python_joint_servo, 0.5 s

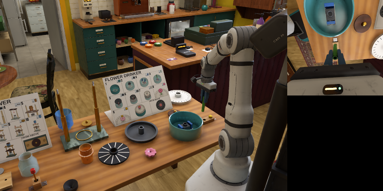R joints 43 10 119 0 51 -115, 365 -272 170, 0 -1 -100, 95 -31 0, 15. Torso joints 394. Base. Camera -173 786 818, 61 -63 -48, -73 -69 -1
arm.servo_j([0.748, 0.170, 2.084, 0.006, 0.889, -2.008])
arm.gripper.move(0.015)
torso.move(0.394)
base.move(0.000, 0.000, 0.000)

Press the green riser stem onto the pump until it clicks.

arm.servo_j([0.482, 0.065, 2.198, 0.011, 0.880, -1.736])
arm.gripper.move(0.000)
